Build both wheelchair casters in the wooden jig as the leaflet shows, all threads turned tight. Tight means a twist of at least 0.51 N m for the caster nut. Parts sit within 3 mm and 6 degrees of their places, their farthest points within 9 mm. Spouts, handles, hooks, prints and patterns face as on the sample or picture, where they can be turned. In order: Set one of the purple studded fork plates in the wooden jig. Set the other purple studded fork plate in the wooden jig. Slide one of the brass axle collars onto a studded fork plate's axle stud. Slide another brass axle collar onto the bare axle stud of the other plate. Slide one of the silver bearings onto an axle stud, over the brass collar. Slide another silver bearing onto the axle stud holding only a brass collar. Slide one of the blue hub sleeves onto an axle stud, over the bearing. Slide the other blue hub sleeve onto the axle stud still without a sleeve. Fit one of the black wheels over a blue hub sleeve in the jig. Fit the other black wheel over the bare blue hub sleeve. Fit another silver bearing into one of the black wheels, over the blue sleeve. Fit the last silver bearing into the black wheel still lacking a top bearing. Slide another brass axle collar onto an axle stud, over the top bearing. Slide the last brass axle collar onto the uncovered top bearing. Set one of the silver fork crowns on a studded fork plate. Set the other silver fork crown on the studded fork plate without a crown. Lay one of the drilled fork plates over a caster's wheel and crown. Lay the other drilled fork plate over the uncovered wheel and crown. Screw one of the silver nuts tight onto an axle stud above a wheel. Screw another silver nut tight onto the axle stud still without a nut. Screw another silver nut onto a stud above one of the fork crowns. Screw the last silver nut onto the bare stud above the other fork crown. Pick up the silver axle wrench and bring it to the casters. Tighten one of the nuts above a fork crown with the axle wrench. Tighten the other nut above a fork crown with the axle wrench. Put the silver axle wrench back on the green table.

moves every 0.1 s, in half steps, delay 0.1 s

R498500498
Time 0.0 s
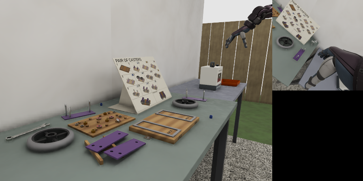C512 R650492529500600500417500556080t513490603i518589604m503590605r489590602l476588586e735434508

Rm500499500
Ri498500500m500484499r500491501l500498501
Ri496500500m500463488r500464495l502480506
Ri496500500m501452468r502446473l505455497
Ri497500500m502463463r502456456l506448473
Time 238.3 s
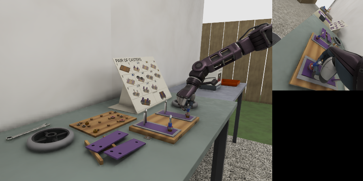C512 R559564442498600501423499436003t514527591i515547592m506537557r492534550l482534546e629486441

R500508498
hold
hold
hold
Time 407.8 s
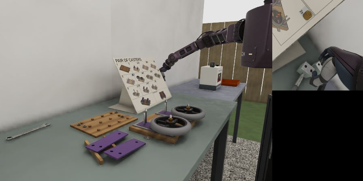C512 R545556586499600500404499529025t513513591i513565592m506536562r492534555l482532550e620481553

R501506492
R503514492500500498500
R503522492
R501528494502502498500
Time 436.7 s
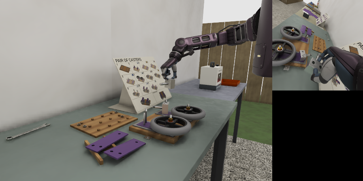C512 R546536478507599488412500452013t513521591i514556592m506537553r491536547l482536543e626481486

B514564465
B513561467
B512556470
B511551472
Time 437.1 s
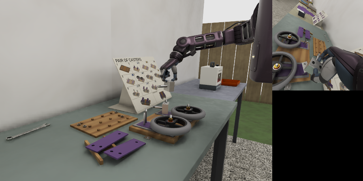C512 R542536461505599487408500461013t513521591i514556592m506537553r491536547l482536543e622481460

B509545475
B508540478
B507534482
B505526486
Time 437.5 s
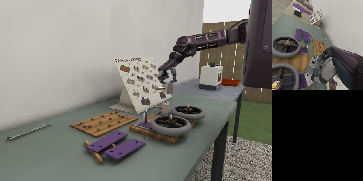C512 R538536450504599487405500468013t513521591i514556592m506537553r491536547l482536543e618481442

B503519490
B502511494
hold
hold
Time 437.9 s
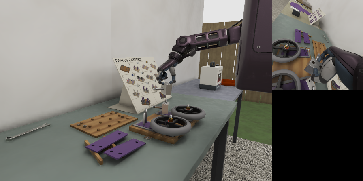C512 R537536446504599486404500471013t513521591i514556592m506537553r491536547l482536543e615481434

R493500491500506500500 B500500500
R482502480500512500500
R467506463500522500500
R455512450502530500500
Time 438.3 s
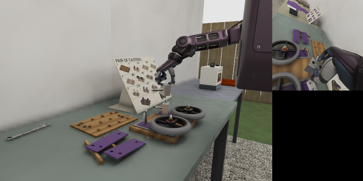C512 R534537444503599486403500476013t513521591i514556592m506537553r491536547l482536543e615481434

R447516443502536500500
R442516437500540500500
R440514435498542500500
R442514437498540500500
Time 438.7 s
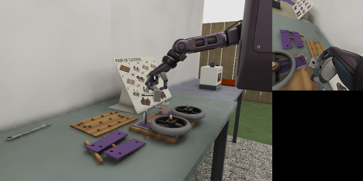C512 R522541431500599486400501506013t513521591i514556592m506537553r491536547l482536543e610483436

R449512446500536500500
R460508457500530502500
R476502474500518502500
hold
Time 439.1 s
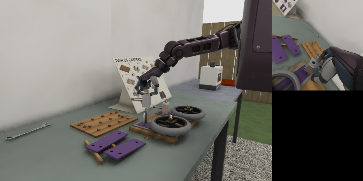C512 R514543422497599486403500525013t513521591i514556592m506537553r491536547l482536543e603486437

Rt500507496i502490496
hold
hold
R498502498
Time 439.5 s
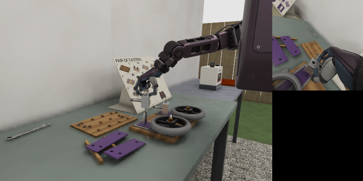C512 R513543422496599486403500526013t513521591i515556592m506537553r491536547l482536543e602486438

R498506498498502498500
R498510498496502498500
R498512498494502499500
R498512498
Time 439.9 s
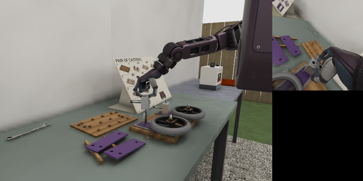C512 R513545422497599484404501527013t513521591i515556593m506537553r491536547l482536543e601487438

R500510498
R500506498
R500504498
hold
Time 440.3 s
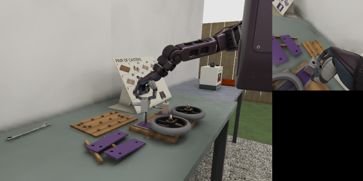C512 R513547422497598483404502527013t513521591i515556593m506537553r491536547l482536543e600488438

hold
R500498498
hold
hold
R500502498
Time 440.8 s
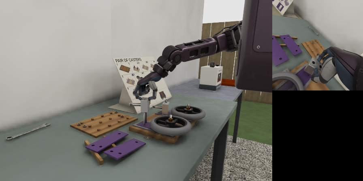C512 R513547422497598483404502527013t513521591i515556593m506537553r491536547l482536543e600488438

R500508498
R500518498
R500526498e496504500
R500530498e492504501
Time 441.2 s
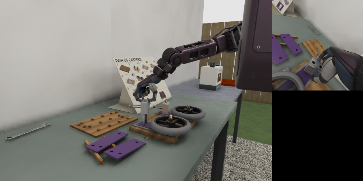C512 R513551422497598483404502527013t513521591i515556593m506537553r491536547l482536543e600489438

R500530496
R500532498
R498532498
R498528498
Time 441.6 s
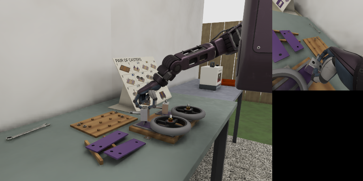C512 R513558422497598483404502527013t513521591i515556593m506537553r491536547l482536543e598491437

R500522498
R500514498
R500510498
hold
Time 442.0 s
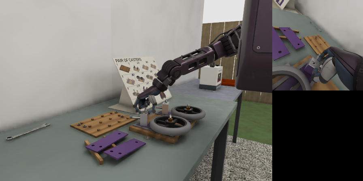C512 R513561422497598483404502527013t513521591i515556592m506537553r491536547l482536543e597492437

hold
Rt501505497i501493497
Rt500502499i500497499
Rt500499500i500501500
Rt499496500i500503500
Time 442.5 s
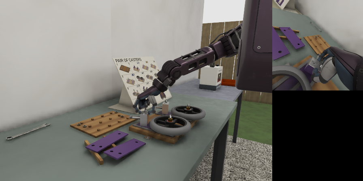C512 R513561422497598483404502527013t514521591i515556592m506537553r491536547l482536543e597493437

Rt499494501i500505500
Rt499491500i499509499m500499505r500500501l500498502
Rt500496500i499506499r500498505l500499502
Rm499499510r500499504l500499504
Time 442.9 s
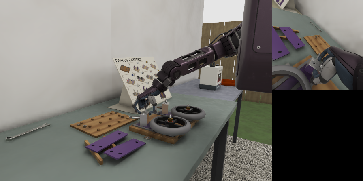C512 R513561422497599483404502527022t513515591i514562592m506537553r491536547l482535543e597493437

Rm499500509l500499502
R500504498m499501509r500498503l501498503
R500504498m500501508r500498503l501499503
R500502498t500501500m500502508l501500503
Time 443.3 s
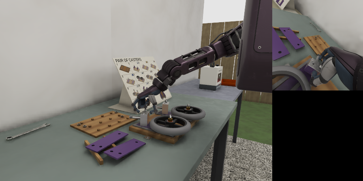C512 R513560422497599483404501527024t513513591i514565591m505535558r492534552l482533547e597492437

R500498498m500502509
R500496498m500503508r500501501
R498494498l500500501
R500496498m500502505r500501501
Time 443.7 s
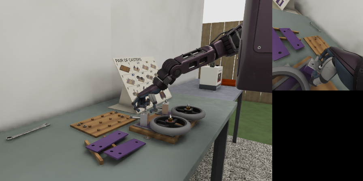C512 R513559422497599483404502527024t513514591i514565591m505537565r492533554l482533549e598492437

Rm500500499
R500498496m500499495
hold
Rm500499496
